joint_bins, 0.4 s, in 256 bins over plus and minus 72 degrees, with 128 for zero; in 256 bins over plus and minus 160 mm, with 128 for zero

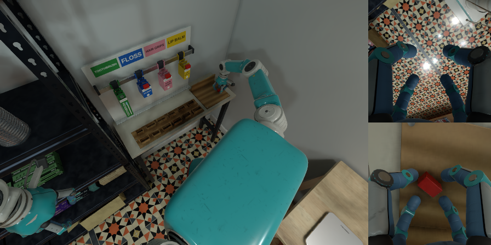R joints 58 68 -104 43 128 -55 -67, 430 -646 23, -2 1 -100, 74 67 -1, 42, tips 0 -28 123, 28 0 123, 0 27 123, -27 0 123. L joints 110 95 -64 114 -51 115 -37, 294 359 516, 1 0 -100, 0 -100 0, 48, tips 0 31 123, 30 0 124, 0 -30 124, -30 0 124. Torso joints 576. Base. Camera 61 186 976, 33 -39 -86, -75 -67 1

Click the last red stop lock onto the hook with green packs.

127 127 128 127 128 128 127 65 128 134 128 122 128 128 128 122 128 134 128 128 128 128 128 128 128 128 128 97 128 128 128 128 128 128 128 128 128 128 128 128 128 128 128 128
